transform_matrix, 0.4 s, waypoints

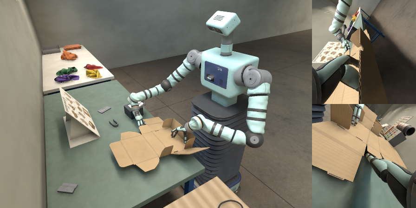R 514 -262 778, 0 0 -100, 27 96 0, 25, tips 46 87 63, 23 121 81, 3 129 86. L 364 21 793, 22 -1 -98, -38 92 -9, 75, tips 12 6 105, 17 -80 107, 3 -84 105. Base. Camera 908 751 1576, -41 -77 -50, -87 49 -4
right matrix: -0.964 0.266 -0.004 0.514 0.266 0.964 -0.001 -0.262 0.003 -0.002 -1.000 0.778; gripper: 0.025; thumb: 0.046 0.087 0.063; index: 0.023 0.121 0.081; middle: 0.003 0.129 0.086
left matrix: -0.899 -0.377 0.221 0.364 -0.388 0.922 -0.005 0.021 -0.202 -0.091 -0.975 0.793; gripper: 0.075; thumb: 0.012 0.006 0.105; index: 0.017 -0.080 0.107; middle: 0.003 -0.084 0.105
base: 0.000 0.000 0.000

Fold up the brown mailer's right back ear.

right matrix: -0.972 0.234 0.003 0.517 0.234 0.972 0.031 -0.259 0.004 0.030 -1.000 0.787; index: 0.022 0.121 0.081; middle: 0.003 0.129 0.085
left matrix: -0.921 -0.388 -0.001 0.367 -0.388 0.921 -0.001 0.021 0.002 -0.001 -1.000 0.790; gripper: 0.073; thumb: 0.013 0.003 0.105; index: 0.018 -0.082 0.106; middle: 0.003 -0.084 0.106
base: 0.001 0.001 -0.001
